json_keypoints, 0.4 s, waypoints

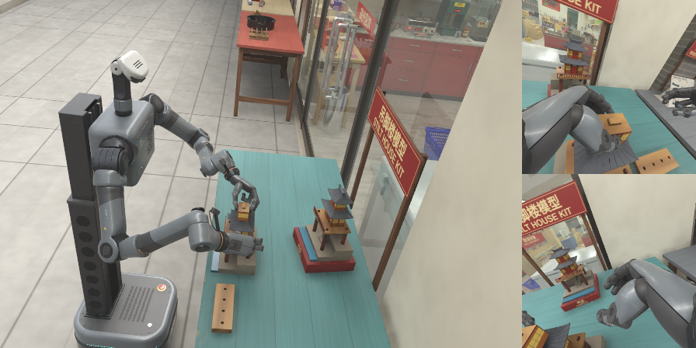R 576 -334 280, 24 78 -58, 96 -29 1, 39, tips 16 19 124, 26 74 124, 6 74 125, -13 40 67. L 540 -130 255, 3 -80 -60, -100 -4 0, 37, tips 17 -19 123, 26 -72 125, 6 -72 124, -13 -42 57. Base. Camera 561 -1429 1273, 2 84 -55, 99 5 11
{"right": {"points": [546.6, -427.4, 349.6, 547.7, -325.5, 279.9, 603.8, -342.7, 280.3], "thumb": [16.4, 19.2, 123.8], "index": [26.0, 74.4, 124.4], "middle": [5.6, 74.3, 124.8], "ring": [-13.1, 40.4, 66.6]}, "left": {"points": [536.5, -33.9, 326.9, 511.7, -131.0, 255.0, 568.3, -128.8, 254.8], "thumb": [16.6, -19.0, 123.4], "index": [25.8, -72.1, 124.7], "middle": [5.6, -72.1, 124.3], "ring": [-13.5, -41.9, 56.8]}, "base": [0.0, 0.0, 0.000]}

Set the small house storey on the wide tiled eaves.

{"right": {"points": [546.6, -427.3, 349.6, 547.6, -325.3, 279.9, 603.9, -342.6, 280.2], "thumb": [16.5, 19.0, 123.9], "index": [26.1, 74.5, 124.4], "middle": [5.6, 74.2, 124.8], "ring": [-13.2, 40.4, 66.2]}, "left": {"points": [535.8, -34.6, 319.8, 518.4, -131.4, 247.9, 560.0, -129.8, 247.7], "thumb": [17.6, -39.0, 119.4], "index": [24.9, -61.5, 122.6], "middle": [5.6, -63.5, 122.2], "ring": [-13.5, -42.9, 56.8]}}
